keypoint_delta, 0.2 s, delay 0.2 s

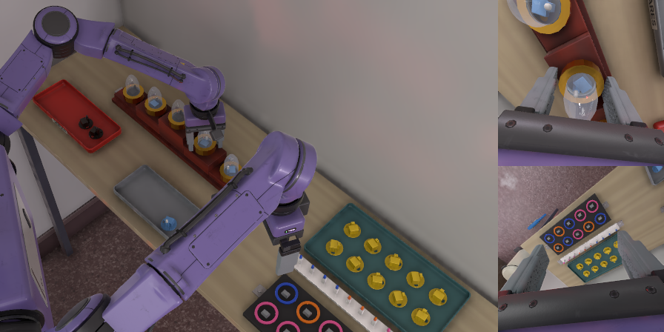R 80 907 533, 0 100 0, -34 0 94, 94. L -54 1247 1011, 0 100 0, -98 0 -18, 62. Base. Camera 1323, 4 80 60, 100 -5 0

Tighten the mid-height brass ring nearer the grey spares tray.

R500500500 L500500500516500504483501497 B500500500
